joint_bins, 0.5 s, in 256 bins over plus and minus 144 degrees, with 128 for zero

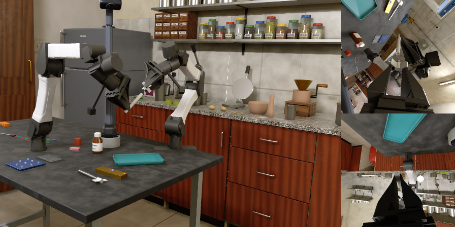R joints 43 16 73 70 40 -77, 284 51 219, -35 72 -60, -81 -56 -19, 11. L joints 38 -53 119 52 65 -68, 209 138 292, 37 -83 -42, 65 -8 75, 26. Camera 1540 -62 412, -96 22 -16, 21 98 4

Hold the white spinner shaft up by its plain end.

128 128 128 128 128 128 19 126 130 129 127 126 128 72
